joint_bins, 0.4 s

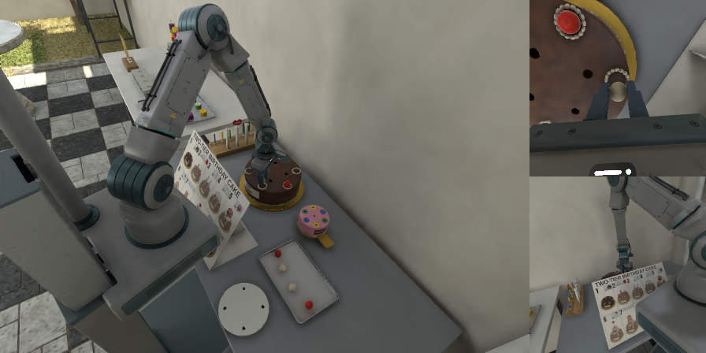R joints -22 45 -26 121 46 24 34, 480 -1 134, 0 -1 -100, -96 -26 0, 23. Torso joints 609. Base. Camera -86 -489 882, 54 46 -70, 69 -72 6

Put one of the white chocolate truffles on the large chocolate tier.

135 136 137 126 134 121 123 50 128 128 128 128
